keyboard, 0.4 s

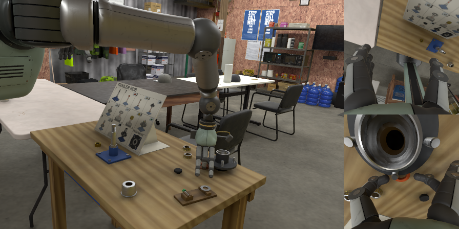R 146 447 929, -1 100 -1, -8 -1 -100, 50, tips 0 -35 131, 23 101 130, 0 33 132, -23 102 129. L -405 103 1183, 0 100 0, 86 0 -51, 126, tips 0 76 145, 23 -74 147, 0 -74 147, -23 -74 147. Base. Camera 459, 2 27 96, 100 -6 0

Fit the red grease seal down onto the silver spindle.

R> f8
